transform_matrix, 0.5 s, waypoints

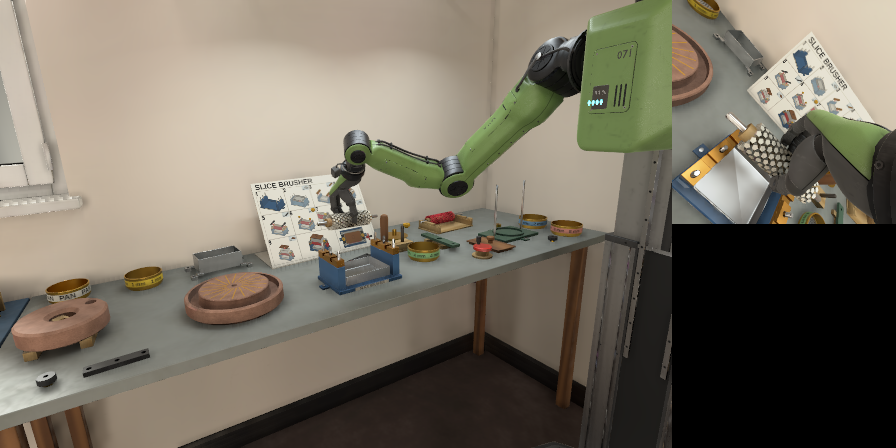R 472 -470 185, -23 0 -97, 35 -93 -8, 37, tips 15 20 124, 24 72 125, 6 72 125, -10 44 55. Base. Camera 765 544 438, -24 -94 -25, -96 26 -5
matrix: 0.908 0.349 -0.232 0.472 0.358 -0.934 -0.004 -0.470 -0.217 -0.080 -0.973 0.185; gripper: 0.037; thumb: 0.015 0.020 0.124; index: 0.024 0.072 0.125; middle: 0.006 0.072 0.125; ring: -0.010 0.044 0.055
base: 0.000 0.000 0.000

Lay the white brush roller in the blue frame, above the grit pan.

matrix: 0.928 0.227 -0.294 0.456 0.257 -0.964 0.066 -0.484 -0.268 -0.136 -0.954 0.136; gripper: 0.022; thumb: 0.017 0.041 0.119; index: 0.023 0.062 0.123; middle: 0.006 0.063 0.123
